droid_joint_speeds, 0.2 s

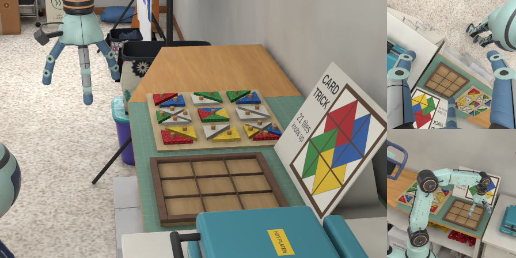R joints 54 2 99 5 77 -145, 252 -320 369, 0 0 -100, 0 100 0, 142, tips 0 -82 147, 71 41 147, -71 41 147. Torso joints 307. Base. Camera 150 -1566 842, 24 88 -42, 97 -25 2

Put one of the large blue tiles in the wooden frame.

[0.03, 0.00, 0.00, 0.01, 0.00, -0.03, 0.00, 0.000, 0.000, 0.000, 0.000, 0.000, 0.000, 0.000, 0.000, 0.000, 0.000, 0.215, 0.071, -0.32]
